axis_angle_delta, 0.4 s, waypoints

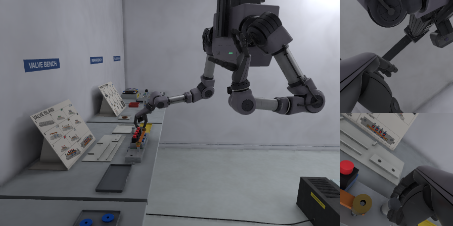R 421 -439 72, -1 1 -100, 93 -37 -1, 16, tips 14 31 124, 22 64 125, 5 60 125, -12 42 56, -28 40 51. L 244 277 573, 76 -17 62, 61 -13 -78, 96, tips 15 12 123, 26 -105 124, 5 -106 125, -16 -106 122, -40 -102 103. Base. Camera 659 1066 545, -27 -93 -24, -96 27 1

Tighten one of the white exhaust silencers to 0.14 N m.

right position: 0.3 0.3 0.2; rotation: -0.01 0.00 -1.00 49.1; gripper: 0.2; thumb: 0.4 1.5 -0.4; index: -0.1 -0.7 -0.2; middle: 0.0 -0.6 -0.2; ring: 0.0 0.0 0.0; little: 0.0 0.0 0.0
left position: 0.1 0.0 0.0; thumb: 0.0 0.0 0.0; index: 0.0 0.0 0.0; middle: 0.0 0.0 0.0
base: 0.0 0.0 0.0
